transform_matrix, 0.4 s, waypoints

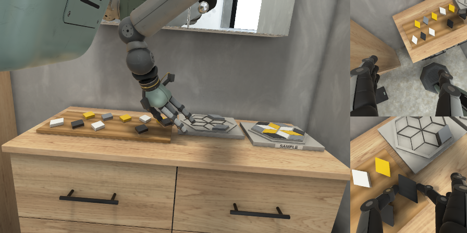R 576 -212 61, 41 -35 -84, -62 -79 3, 35, tips 0 -30 145, 23 91 138, 0 23 146, -23 90 139. L 425 266 333, 41 -14 -90, -51 -85 -10, 126, tips 0 76 145, 23 -74 147, 0 -74 147, -23 -74 147. Base. Camera -208 -209 315, 96 -4 -29, -2 -100 7
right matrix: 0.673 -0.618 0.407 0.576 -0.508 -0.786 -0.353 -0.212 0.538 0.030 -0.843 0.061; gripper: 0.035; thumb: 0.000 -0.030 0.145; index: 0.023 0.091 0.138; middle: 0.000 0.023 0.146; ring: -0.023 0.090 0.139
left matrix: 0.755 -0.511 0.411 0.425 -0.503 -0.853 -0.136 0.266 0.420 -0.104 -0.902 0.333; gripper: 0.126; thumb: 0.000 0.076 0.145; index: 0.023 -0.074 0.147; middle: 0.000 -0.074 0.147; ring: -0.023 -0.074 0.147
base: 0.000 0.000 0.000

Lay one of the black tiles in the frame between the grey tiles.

right matrix: 0.709 -0.592 0.384 0.619 -0.489 -0.805 -0.337 -0.303 0.508 0.051 -0.860 0.078; gripper: 0.021; thumb: 0.000 -0.025 0.144; index: 0.023 0.085 0.142; middle: 0.000 0.017 0.145; ring: -0.023 0.087 0.141
left matrix: 0.755 -0.511 0.411 0.426 -0.504 -0.853 -0.135 0.264 0.419 -0.105 -0.902 0.333
